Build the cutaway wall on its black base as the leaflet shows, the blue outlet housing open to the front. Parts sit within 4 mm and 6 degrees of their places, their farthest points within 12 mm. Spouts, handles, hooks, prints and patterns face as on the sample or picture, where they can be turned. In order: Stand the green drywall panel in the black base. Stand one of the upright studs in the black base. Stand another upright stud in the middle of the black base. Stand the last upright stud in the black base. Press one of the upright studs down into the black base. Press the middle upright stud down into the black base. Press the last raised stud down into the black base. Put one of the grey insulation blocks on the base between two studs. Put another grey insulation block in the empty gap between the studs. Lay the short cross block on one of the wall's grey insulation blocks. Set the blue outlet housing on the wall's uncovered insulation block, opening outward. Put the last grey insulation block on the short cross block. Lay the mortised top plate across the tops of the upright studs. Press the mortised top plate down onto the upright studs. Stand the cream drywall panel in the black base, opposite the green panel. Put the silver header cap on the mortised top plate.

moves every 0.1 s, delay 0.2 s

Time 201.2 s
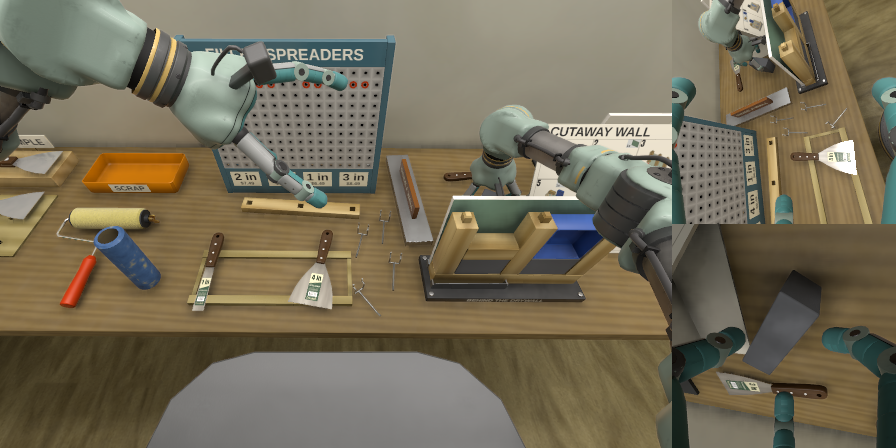C552 R594655392522596518417509556069t500457646i537521646m463521646e594579314 L490567332571567521520510402142t500582647i571459647m429459647e390566309 E500552

R504516501
R502511500
hold
hold
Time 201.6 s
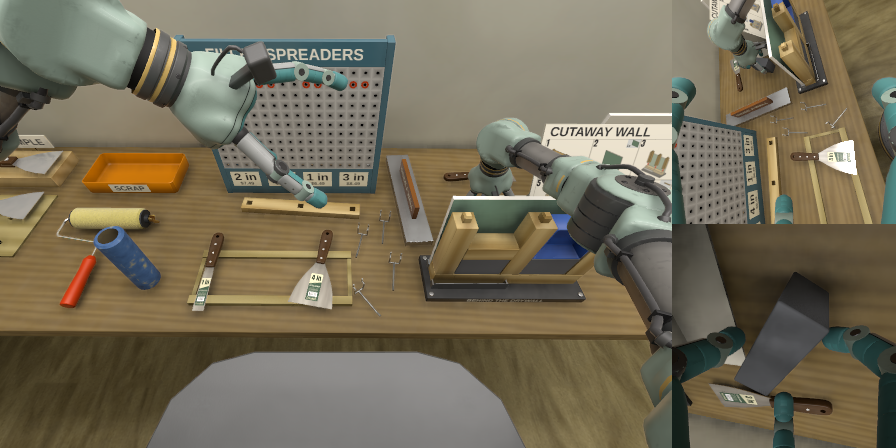C552 R595662393522596518417508556070t500457647i537521646m463521646e589584315 L490567332571567521520510402142t500582647i571459647m429459647e390565309 E500552

Rt500504500i497498500m503498500
Rt500512500i490494500m510494500
Rt500512500i490494500
Rt500512500i490494500m510494500
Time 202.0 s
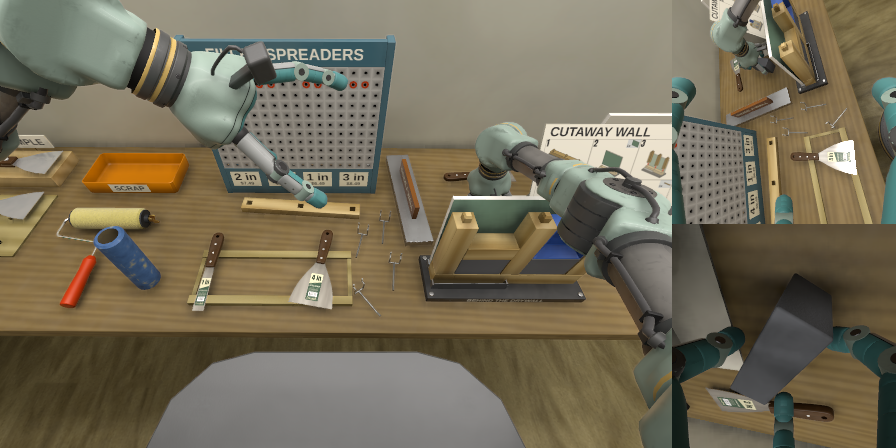C552 R596664394522596519417509556069t500457646i537521646m463521646e587585315 L490567332571567521520510402142t500582647i571459647m429459647e390565309 E500552

Rt500502499i497499499m502499499
Rt500504498i495497498m505497498
Rt500508496i491494496m508494496
Rt500508497i492494497m508494497
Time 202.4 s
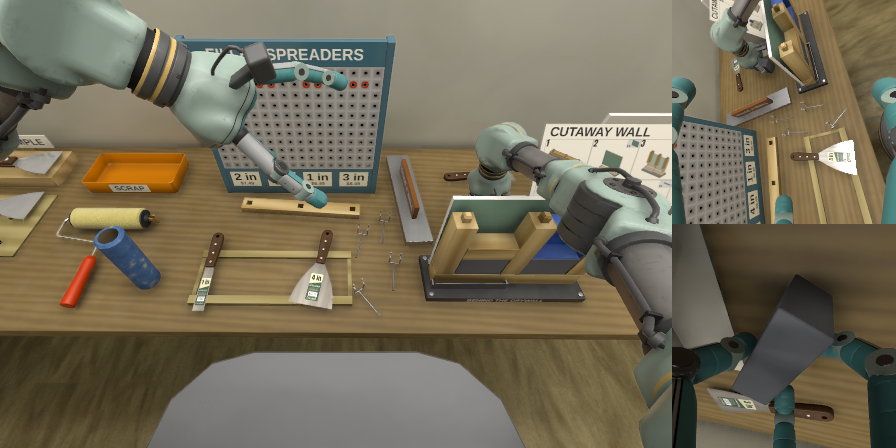C552 R596664394522596519417509556050t500467647i528517647m472517647e587585315 L490567332571567521520510402142t500582647i571459647m429459647e390566309 E500552

Rt500510498i492494498m508494498
Ri494494498
Ri495494498
hold
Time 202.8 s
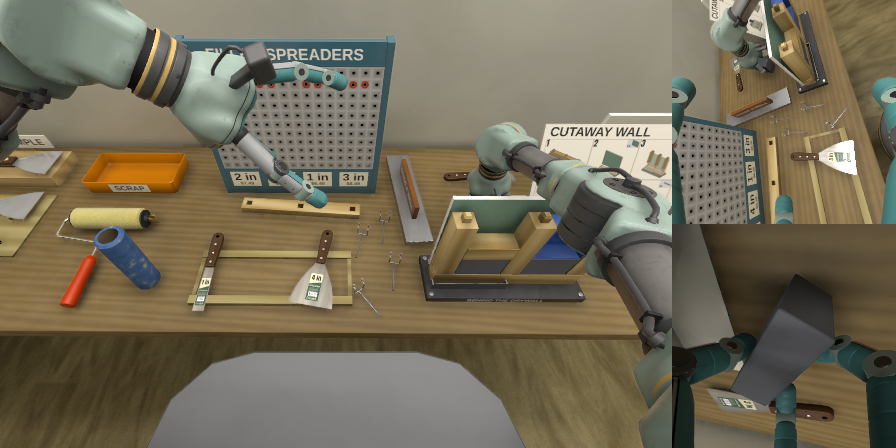C552 R596664394522596519417508556043t500467646i523516645m477516644e587585315 L490567332571567521520510402142t500582647i571459647m429459647e390566309 E500552

hold
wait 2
R500497496
hold
hold
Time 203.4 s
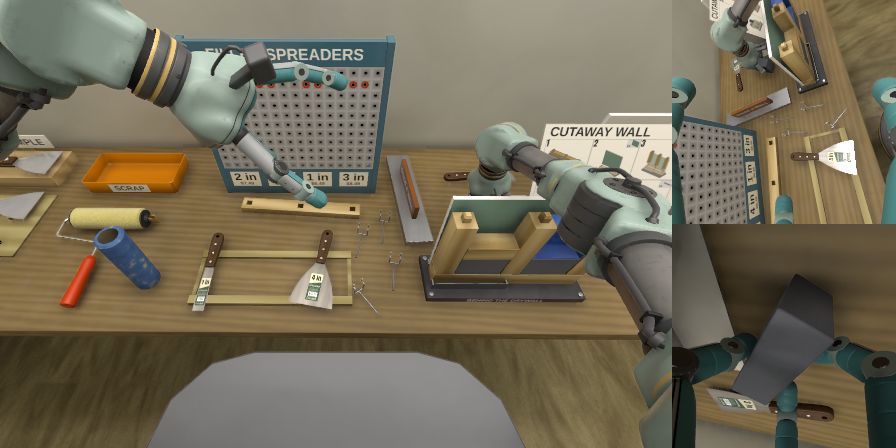C552 R596664394522596519417508556042t500467647i522516645m478516645e587585315 L490567332571567521520510402142t500582647i571459647m429459647e390565309 E500552

hold
hold
R499489498
R499480498500499500500
R498470498500497500500
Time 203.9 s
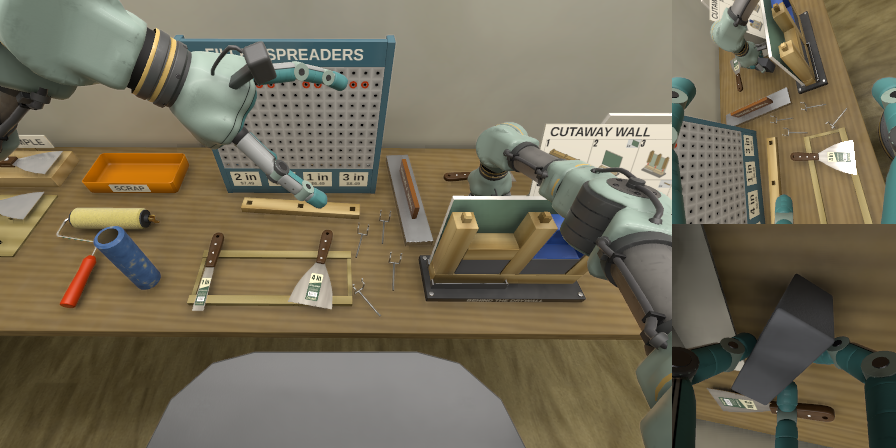C552 R596664393522596519417508556042t500467647i522516645m478516645e588585315 L490567332571567521520510402142t500582647i571459647m429459647e390565309 E500552

R497465498499493500500
R494463499498487500500
R491464501497481500500
R490465501497477499500e505483504
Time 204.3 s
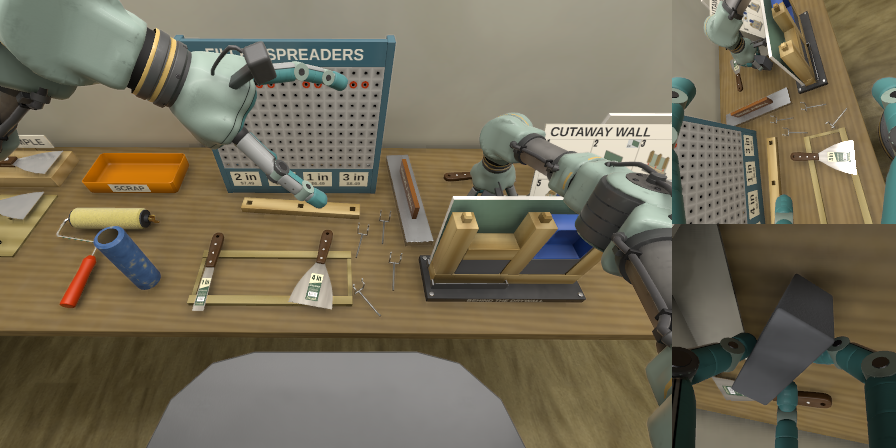C552 R595657393522596519416509553042t500467647i522516645m478516645e592581314 L490567332571567521520510402142t500582647i571459647m429459647e390565309 E500551

R489466501497474499500e505483503
R490466498497473500500e509482500
R490466495497473500500
R492465491498473501500
